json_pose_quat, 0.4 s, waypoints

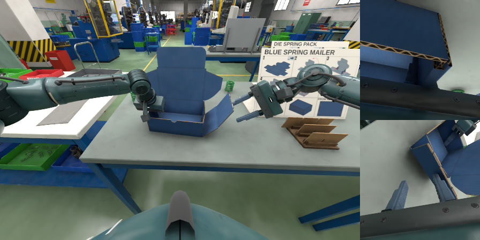R 467 -205 100, 16 74 -65, 45 54 72, 53. L 550 109 20, 38 -8 -92, 18 98 -2, 9. Base. Head 0 40. Camera 112 0 362, 76 0 -65, 0 -100 0
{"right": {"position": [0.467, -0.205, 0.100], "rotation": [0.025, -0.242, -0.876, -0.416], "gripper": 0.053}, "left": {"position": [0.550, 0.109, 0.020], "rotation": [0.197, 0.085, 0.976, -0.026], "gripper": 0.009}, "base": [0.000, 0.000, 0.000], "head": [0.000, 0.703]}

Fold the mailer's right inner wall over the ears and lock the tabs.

{"right": {"position": [0.481, -0.145, 0.112], "rotation": [0.008, -0.208, -0.884, -0.418], "gripper": 0.060}, "left": {"position": [0.552, 0.109, 0.009], "rotation": [0.207, 0.087, 0.974, -0.013], "gripper": 0.000}}
